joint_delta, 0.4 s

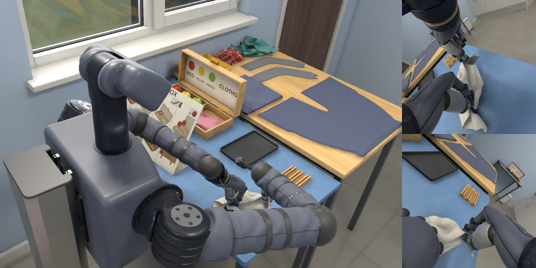R joints 79 24 -105 89 -140 57 -101, 598 -48 70, 0 0 -100, 99 14 0, 0, tips 14 35 125, 24 48 125, 6 49 126, -10 43 56, -22 42 51. L joints 55 27 -85 105 23 -72 70, 499 19 45, 0 0 -100, -97 24 0, 0, tips 15 -37 125, 24 -47 125, 7 -47 125, -10 -43 56, -22 -42 51. Torso joints 700. Base. Camera -243 -606 1061, 53 60 -60, 78 -63 7

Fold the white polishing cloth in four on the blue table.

R511512498516511488477500t505537482i494483491m498483489r500500500l500500500 L506508499508510511483500t505461480i493516492m497517489r500500500l501501501 B500500500
